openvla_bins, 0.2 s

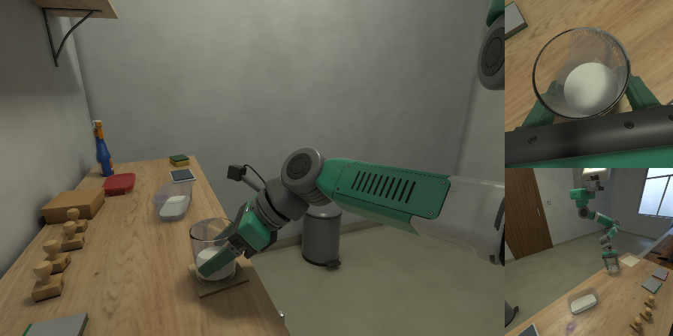R -69 154 485, -72 63 29, 13 -30 95, 75. Base. Camera 334, -3 -95 -29

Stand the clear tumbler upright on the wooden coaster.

128 128 128 128 128 128 151 128 128 128
